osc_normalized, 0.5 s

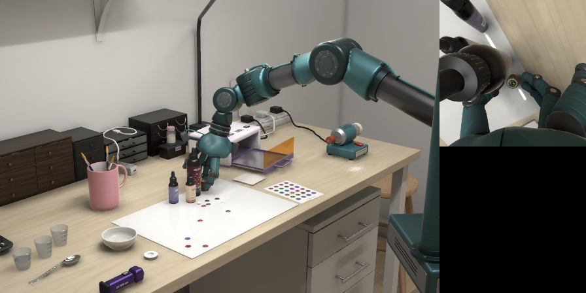R 474 643 30, -11 28 -95, 96 27 -3, 32, tips 0 -26 144, 35 103 129, 12 25 146, -12 25 146, -35 103 129. Camera -1246 676 702, 95 -4 -31, -5 -100 -1

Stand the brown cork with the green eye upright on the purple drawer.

[-0.001, 0.003, 0.010, 0.000, 0.000, 0.000, 0.62, 0.000, 0.032, -0.002, 0.000, 0.000, 0.000, 0.000, -0.027, -0.001, 0.000, -0.027, -0.001, 0.000, 0.000, 0.000]
